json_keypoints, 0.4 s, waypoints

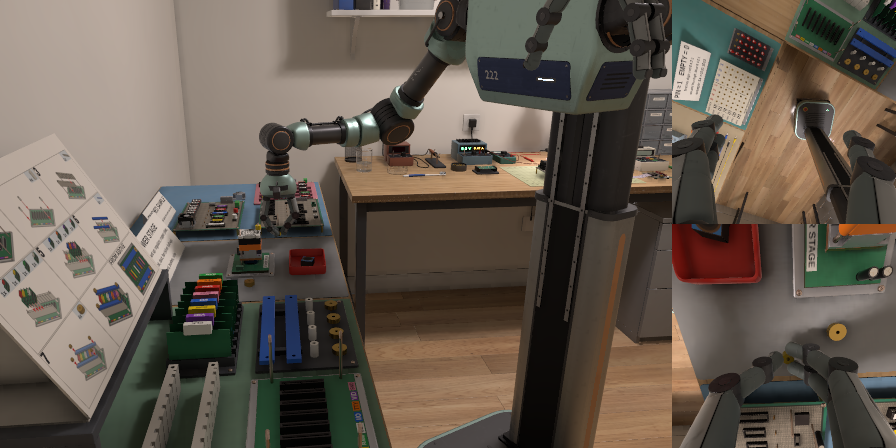R 436 -465 46, 0 0 -100, 92 -39 0, 2, tips 0 -9 146, 12 9 147, -12 11 147. L 411 362 496, 0 0 -100, 0 -100 0, 126, tips 0 75 145, 12 -74 147, -12 -74 147. Base. Camera 948 782 526, -45 -83 -33, -88 48 0
{"right": {"points": [436.0, -465.3, 166.0, 425.6, -460.7, 46.0, 446.3, -469.4, 46.0], "thumb": [0.0, -9.2, 145.8], "index": [11.5, 9.5, 146.7], "middle": [-11.5, 11.1, 146.8]}, "left": {"points": [410.9, 361.8, 615.6, 410.7, 288.7, 495.6, 410.6, 434.8, 495.6], "thumb": [0.0, 75.1, 145.4], "index": [11.5, -74.1, 146.5], "middle": [-11.5, -74.1, 146.5]}, "base": [0.0, 0.0, 0.000]}

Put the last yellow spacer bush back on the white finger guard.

{"right": {"points": [445.5, -458.7, 242.9, 436.1, -454.4, 123.0, 454.6, -462.2, 122.9], "thumb": [0.0, -5.1, 144.3], "index": [11.5, 8.0, 146.3], "middle": [-11.5, 7.2, 145.2]}, "left": {"points": [410.7, 361.9, 615.5, 410.6, 288.7, 495.6, 410.6, 434.8, 495.4]}, "base": [-0.1, 0.0, 0.000]}
